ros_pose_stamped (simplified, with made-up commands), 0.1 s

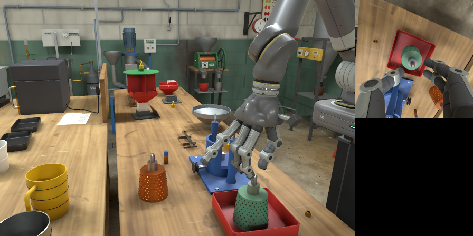R 576 134 167, 10 1 -100, 99 12 10, 47, tips 0 -36 176, 30 34 178, 0 34 178, -30 125 157. Camera 982 648 486, -35 -89 -30, -93 37 0
pose: {position: {x: 0.5765, y: 0.1337, z: 0.1673}, orientation: {x: 0.661, y: 0.749, z: 0.037, w: 0.033}}
gripper: {position: 0.0469}
thumb: {thumb_x: 0.0000, thumb_y: -0.0361, thumb_z: 0.1757}
index: {index_x: 0.0303, index_y: 0.0336, index_z: 0.1781}
middle: {middle_x: 0.0000, middle_y: 0.0342, middle_z: 0.1784}
ring: {ring_x: -0.0303, ring_y: 0.1246, ring_z: 0.1570}

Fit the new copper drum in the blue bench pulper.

pose: {position: {x: 0.5910, y: 0.1183, z: 0.1681}, orientation: {x: 0.648, y: 0.760, z: 0.037, w: 0.032}}
gripper: {position: 0.0466}
thumb: {thumb_x: 0.0000, thumb_y: -0.0359, thumb_z: 0.1757}
index: {index_x: 0.0303, index_y: 0.0335, index_z: 0.1782}
middle: {middle_x: 0.0000, middle_y: 0.0339, middle_z: 0.1784}
ring: {ring_x: -0.0303, ring_y: 0.1249, ring_z: 0.1566}
